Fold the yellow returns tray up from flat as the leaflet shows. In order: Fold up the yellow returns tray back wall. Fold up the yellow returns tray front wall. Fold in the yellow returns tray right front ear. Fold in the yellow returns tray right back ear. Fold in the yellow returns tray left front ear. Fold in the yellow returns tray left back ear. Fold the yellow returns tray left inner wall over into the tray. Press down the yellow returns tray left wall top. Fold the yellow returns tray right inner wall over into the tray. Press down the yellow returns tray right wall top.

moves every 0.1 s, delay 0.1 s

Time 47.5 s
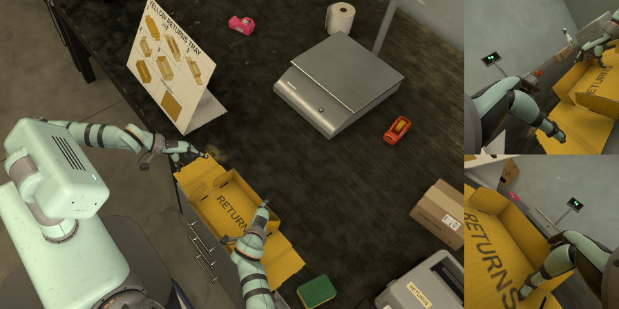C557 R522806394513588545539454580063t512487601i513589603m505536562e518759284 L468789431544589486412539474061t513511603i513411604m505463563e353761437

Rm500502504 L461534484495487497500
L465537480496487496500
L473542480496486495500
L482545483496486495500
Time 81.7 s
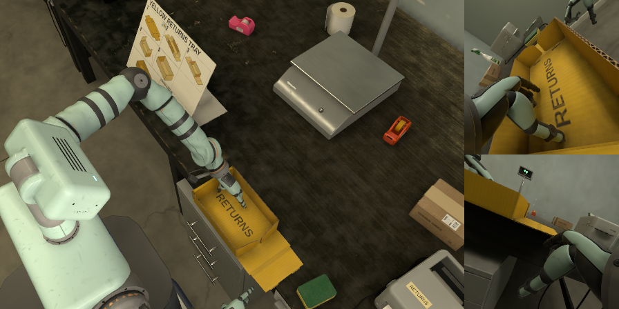C557 R505824337516579559582457537061t512489603i513589604m505537563e475766237 L500812412502600500417501556060t513511601i513411603m505464563e434717449

Lt503496501
Lt504496501
hold
Lt503495501
Lt502495501
Lt504496501
hold
Lt501495501
R500499501 Lt504496501
R508500508 Lt503496501
R519501517 Lt504496501
R518493515500500499500
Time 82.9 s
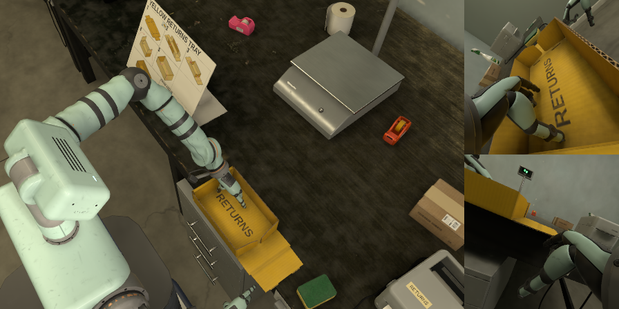C557 R507825339516579559582457537061t512489603i513589604m505537563e476767238 L500812412502600500417501556060t513511601i512411603m505464563e434717449

R508480507500500497500 Lt502496501i501515503
R501471503500500496500e506492494
R499467503501500495500e506492494 Lt500495501
R496463509501501495500e505496498 Lt504496501
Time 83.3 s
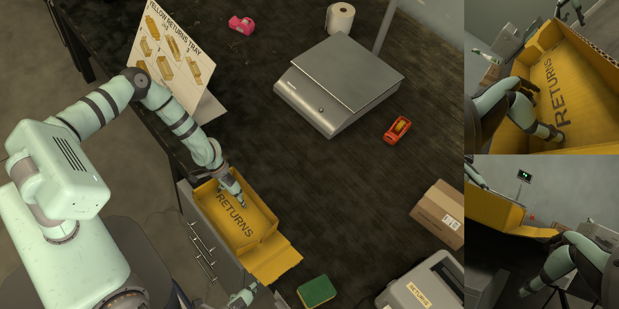C557 R511816342519579559580453536061t512489603i513588604m505537563e480766240 L500812412502600500417501556060t513511601i513412603m505464563e434717449

R492460517501501495500i500502499e504502504 Lt503495501
R492464527501500495500e505510514 Lt504496501
R493472534500499496500e507517524
R496479536499500498500i500502499e508520530 Lt502496501
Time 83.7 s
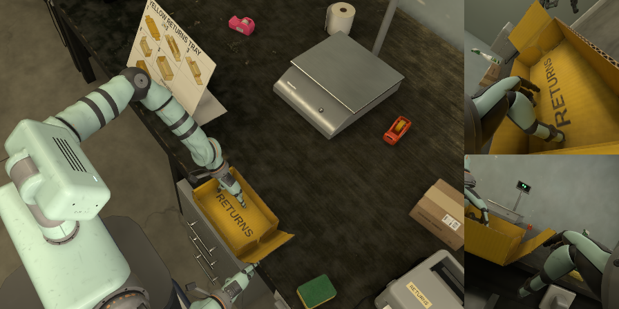C557 R509802349525576560578447535061t512489603i513588604m505537563e482767242 L500812412502600500417501556060t513511601i513411603m505464563e434717449

R498485534497501500500
R500489531494503500500 Lt500495501
R502491527491505500500i501499500 Lt504496501
R499490522488505502500i502497501
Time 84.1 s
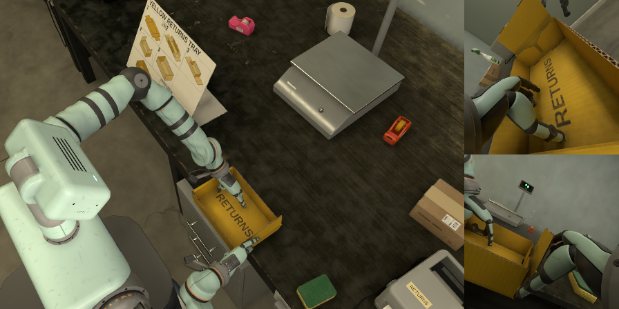C557 R508795364528580554578448536062t512489603i512590603m505537563e484776256 L500812412502600500417501556060t513511601i513412603m505464563e434717449

R495487517487503505500i502495502 Lt502495501
R492489515486501506500i501494502e496513537
R489495515486500507500i501494502e494512539 Lt500495501
R489499515486498509500i502494502 Lt504496501
